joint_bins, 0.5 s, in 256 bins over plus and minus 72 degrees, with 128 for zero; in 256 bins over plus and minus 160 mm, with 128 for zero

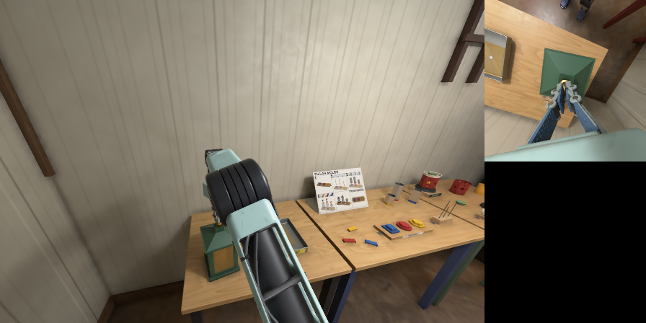R joints -36 41 -22 68 15 74 146, 581 239 289, 0 0 -100, -75 66 0, 5. Torso joints 429. Base. Camera 13 135 784, 93 0 -37, 0 -100 0

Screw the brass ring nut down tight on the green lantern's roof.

128 128 128 128 127 128 128 89 128 128 128 128
